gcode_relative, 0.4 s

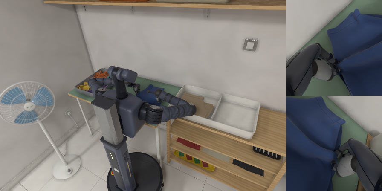R 513 -3 776, -3 12 -99, 98 20 -1, 7, tips 14 44 118, 20 56 124, 4 76 124, -13 68 122, -28 69 109. L 506 232 821, 2 0 -100, -100 1 -2, 0, tips 17 -37 124, 22 -52 126, 5 -52 126, -13 -47 122, -27 -49 109. Base. Camera -640 -687 1880, 64 48 -60, 54 -84 -9

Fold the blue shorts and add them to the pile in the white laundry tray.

T1 G91 G1 X-6.0 Y-0.7 Z-1.8 A0.0 B0.0 C0.0 S0.0
T1 M100 (thumb) -0.5 2.4 0.6
T1 M100 (index) 0.3 -4.1 0.4
T1 M100 (middle) 0.0 -3.6 -0.6
T1 M100 (ring) 0.0 -4.8 0.0
T1 M100 (little) -0.1 -5.0 0.0
T2 G91 G1 X0.0 Y0.0 Z0.0 A0.0 B0.0 C0.0 S0.0
